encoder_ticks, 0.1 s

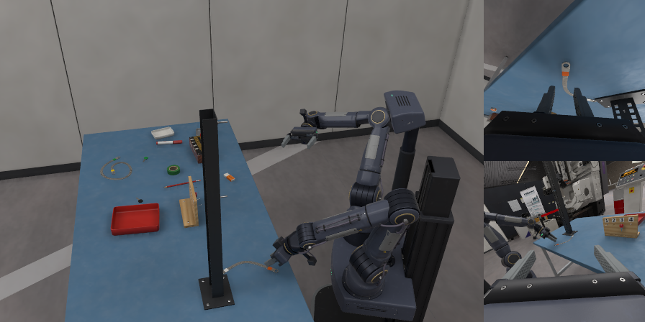R joints 110 21 85 96 45 90 88, 371 -301 218, 29 95 -7, 93 -30 -22, 110. L joints 37 -10 28 125 11 31 137, 409 238 52, 55 -23 -81, 36 93 -2, 34. Torso joints 285. Base. Camera 292 1491 1301, 15 -82 -55, -98 -17 0
3302,2288,3020,3144,2564,3076,3053,110,2473,1932,2368,3473,2176,2396,3609,34,285,0,0,2048

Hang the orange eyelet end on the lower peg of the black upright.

3302,2289,3019,3144,2564,3076,3053,110,2513,1954,2430,3471,2076,2393,3721,34,285,0,0,2048
